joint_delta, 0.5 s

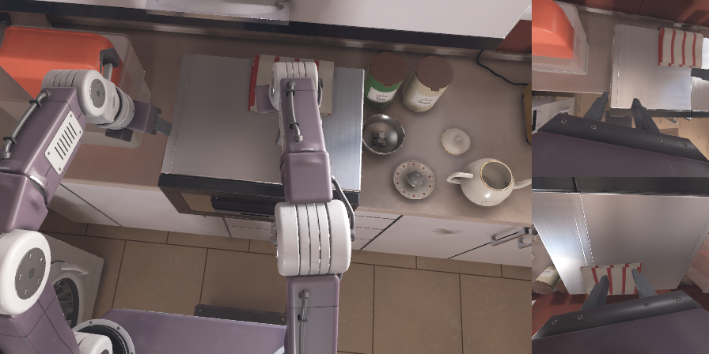R joints -9 37 72 2 49 -6, 603 -94 1294, 35 8 -93, -23 97 0, 50. L joints -1 18 92 7 53 -11, 509 155 1341, 28 -11 -95, -16 -98 7, 50. Torso joints 918. Camera 158 -109 2122, 32 4 -95, 10 -99 0

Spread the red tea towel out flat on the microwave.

R480625354510472488500 L540544484545447415500
